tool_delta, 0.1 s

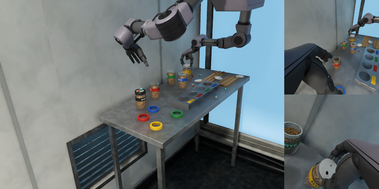R 307 563 1848, -1 100 2, -75 -2 66, 50, tips 14 14 124, 23 78 125, 5 78 125, -12 43 56, -28 40 50. L -9 366 1301, 49 87 7, 15 0 -99, 96, tips 15 12 123, 26 -105 124, 5 -106 125, -16 -106 122, -40 -102 103. Base. Camera 687, -3 39 92, 100 7 0

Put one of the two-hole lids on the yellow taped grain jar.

R500500506500500500485t501518497i499491499m500490498r500500500l500499500 L500500500t500500500 B500500500
